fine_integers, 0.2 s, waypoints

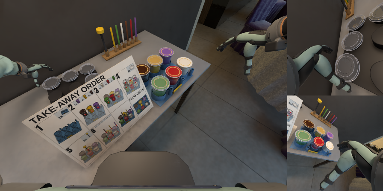R 420 -288 327, 0 0 -100, 97 25 0, 81, tips 9 -24 96, 19 102 98, 3 101 103. L 563 559 85, 1 0 -100, -100 10 -1, 81, tips 13 23 96, 18 -101 97, 4 -102 98. Base. Head 0 52. Camera 109 1 584, 56 0 -83, 0 -100 0
41960,-28793,32707,-19257,-24815,5,8060,916,-2449,9630,1936,10181,9787,304,10101,10343,56281,55893,8497,-21082,23220,-38,8060,1263,2262,9626,1784,-10121,9687,365,-10189,9803,0,0,0,-4,9004

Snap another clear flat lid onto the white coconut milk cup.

41920,-28841,32706,-19255,-24814,0,8060,909,-2456,9625,1932,10183,9785,289,10130,10355,56402,56025,3607,-21078,23190,3,8060,1207,2241,9617,1781,-10138,9678,365,-10223,9771,24,-28,1,-9,9003
